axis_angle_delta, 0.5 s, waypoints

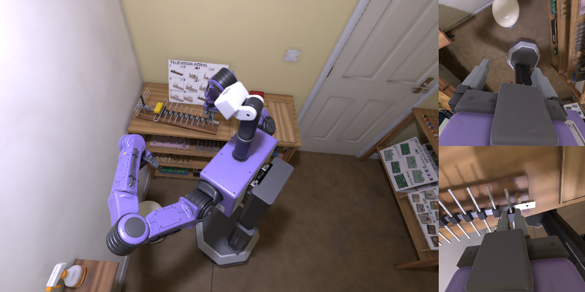R 452 -341 111, 0 0 -100, -92 -40 0, 15. L 380 250 323, 0 0 -100, 0 -100 0, 94. Base. Camera -123 451 1233, 29 -47 -83, -80 -59 6

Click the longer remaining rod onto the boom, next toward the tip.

right position: 0.0 -0.1 -0.8; rotation: -0.43 -0.90 0.11 0.1; gripper: 0.0
left position: 0.0 0.0 0.0
